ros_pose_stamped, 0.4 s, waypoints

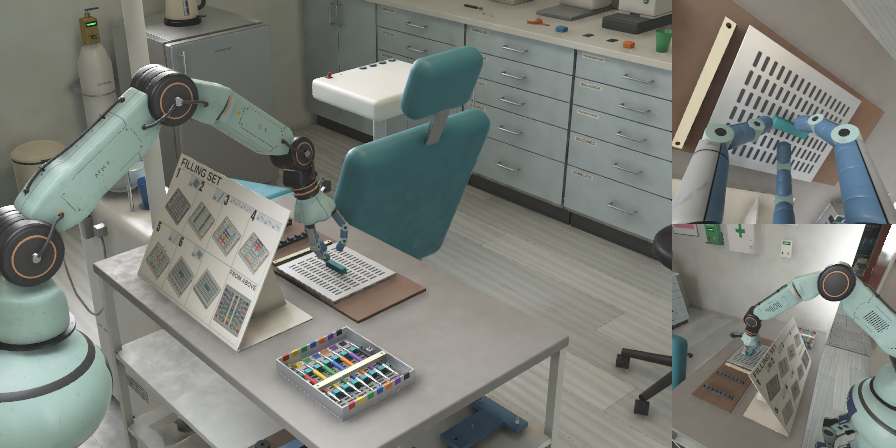R 649 -38 63, 24 -15 -96, -2 -99 15, 30, tips 0 -23 146, 20 11 147, -20 11 147. Base. Camera -466 -1467 1015, 56 70 -44, 77 -63 -3
pose: {position: {x: 0.6488, y: -0.0384, z: 0.0629}, orientation: {x: 0.990, y: -0.002, z: 0.123, w: 0.074}}
gripper: {position: 0.0297}
thumb: {thumb_x: 0.0000, thumb_y: -0.0229, thumb_z: 0.1465}
index: {index_x: 0.0198, index_y: 0.0112, index_z: 0.1465}
middle: {middle_x: -0.0199, middle_y: 0.0112, middle_z: 0.1465}
base: {forward: 0.0000, left: 0.0000, turn_left: 0.000}

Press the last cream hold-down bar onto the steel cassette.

pose: {position: {x: 0.6472, y: -0.0409, z: 0.0457}, orientation: {x: 0.990, y: -0.007, z: 0.123, w: 0.074}}
gripper: {position: 0.0294}
thumb: {thumb_x: 0.0000, thumb_y: -0.0225, thumb_z: 0.1464}
index: {index_x: 0.0199, index_y: 0.0111, index_z: 0.1465}
middle: {middle_x: -0.0200, middle_y: 0.0112, middle_z: 0.1465}
base: {forward: 0.0000, left: 0.0002, turn_left: 0.000}
